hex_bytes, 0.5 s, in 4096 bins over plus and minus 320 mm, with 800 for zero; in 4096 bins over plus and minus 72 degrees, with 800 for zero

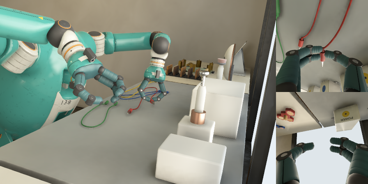R -50 186 610, 63 57 -53, 65 -1 76, 37, tips 0 -28 129, 12 27 130, -12 27 130. L 75 322 1096, -11 98 -17, 97 14 21, 5, tips 0 14 129, 12 -7 130, -12 -10 131. Base. Camera 1189, 2 25 97, 100 -8 0

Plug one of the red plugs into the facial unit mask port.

800800800800800800B5A8008008008008008008008008008279FB7B76FC77D358FFF800800800800800800800800800800800800
